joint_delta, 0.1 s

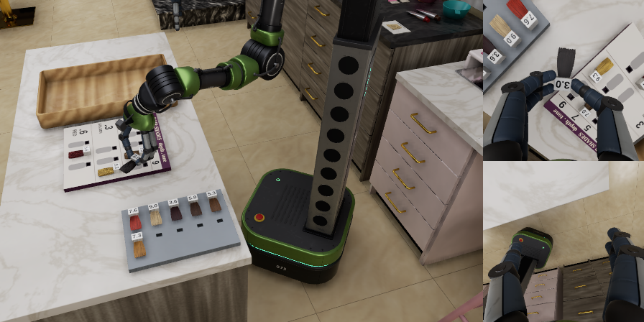R joints 2 39 51 36 -108 65, 663 -178 98, 2 1 -100, 47 -88 0, 126, tips 0 -75 146, 12 74 147, -12 74 147. L joints 66 5 101 37 -79 100, 334 651 99, 8 30 -95, 99 -16 4, 21, tips 0 19 145, 12 -19 146, -12 -20 146. Torso joints 771. Base. Camera -258 1334 845, 29 -69 -67, -92 -38 0

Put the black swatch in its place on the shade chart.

L447486521501459462485t500492498i500508497m500506498 B500500500
